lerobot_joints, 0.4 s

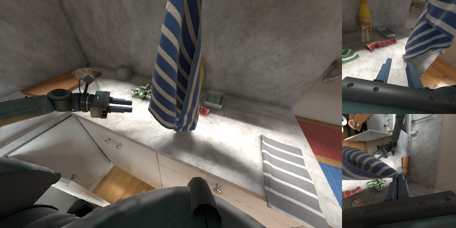R joints 115 15 -55 64 125 -85 -117, 432 46 1446, -3 84 -55, -13 54 83, 2. L joints 51 91 -63 115 160 -37 -85, 431 258 1073, 43 -85 -31, -89 -46 -1, 36. Torso joints 423. Base. Head 12 42. Camera 111 17 1358, 73 15 -67, 21 -98 0
{"right_j1.pos": 115.2, "right_j2.pos": 15.0, "right_j3.pos": -54.8, "right_j4.pos": 63.5, "right_j5.pos": 124.6, "right_j6.pos": -85.1, "right_j7.pos": -117.4, "right_grip.pos": 2, "left_j1.pos": 50.9, "left_j2.pos": 91.0, "left_j3.pos": -62.9, "left_j4.pos": 115.2, "left_j5.pos": 160.0, "left_j6.pos": -37.3, "left_j7.pos": -84.9, "left_grip.pos": 32, "t1.pos": 423.0, "forward.pos": 0.0, "left.pos": 0.0, "turn_left.pos": 0.0, "pan.pos": 12.0, "tilt.pos": 42.0}

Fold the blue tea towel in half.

{"right_j1.pos": 115.2, "right_j2.pos": 15.0, "right_j3.pos": -54.8, "right_j4.pos": 63.5, "right_j5.pos": 124.6, "right_j6.pos": -85.1, "right_j7.pos": -117.4, "right_grip.pos": 0, "left_j1.pos": 50.9, "left_j2.pos": 91.0, "left_j3.pos": -62.9, "left_j4.pos": 115.3, "left_j5.pos": 160.1, "left_j6.pos": -37.3, "left_j7.pos": -84.9, "left_grip.pos": 32, "t1.pos": 423.0, "forward.pos": 0.0, "left.pos": -0.2, "turn_left.pos": 0.0, "pan.pos": 12.1, "tilt.pos": 42.0}
